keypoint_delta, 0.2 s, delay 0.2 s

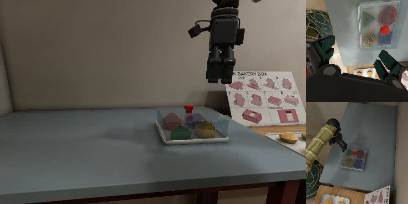R 175 35 443, -1 100 2, 26 -2 96, 112. Camera 233, 0 21 98, 100 -1 0

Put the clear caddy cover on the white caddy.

R501500498500499499499500499
